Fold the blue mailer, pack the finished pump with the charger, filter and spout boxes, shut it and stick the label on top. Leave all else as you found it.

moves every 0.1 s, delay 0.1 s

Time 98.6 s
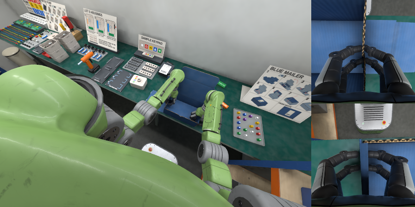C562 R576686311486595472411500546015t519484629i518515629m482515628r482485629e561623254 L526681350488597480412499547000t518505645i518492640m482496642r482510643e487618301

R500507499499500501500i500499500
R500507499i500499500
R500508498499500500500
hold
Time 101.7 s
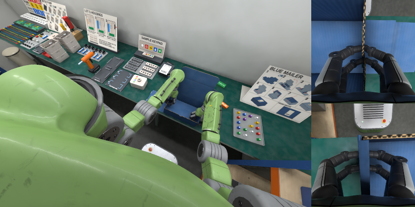C562 R577689313486596474412499547013t518486629i518515629m482514628r482487628e562625256 L526681351489597480412499547000t518505645i518492640m482496642r482510643e488618302

Rm500503502
hold
hold
R499507496t500504502i500497501m500504503r500502503
R499502496495499502500
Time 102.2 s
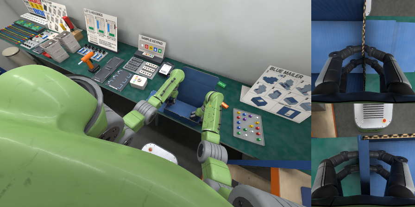C562 R577689312486596474412500547013t518486629i518515629m482515628r482487628e562625256 L526681351489597480412499547000t518505645i518492640m482496642r482510643e488618302

R500499497496499502500i500496501 L500502500
R500496498497499501500t500504500i500501500m500502502r500504501
R500496498r500505500
Rt500503500i500501499r500505500
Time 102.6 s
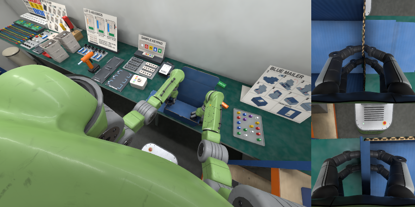C562 R577687311486595472411500546008t518491630i518515631m482518630r482490631e561624256 L526681351488597480412499547000t518505645i518492640m482496642r482510643e487618302

R500499500t500498500r500505500
Rt500504496i500488494m500490495r500509494
R500501500499500501500t500511491i500479487m500480488r500518486
R500502500497500502500t500516488i500473481m500474483r500524479 L500502500
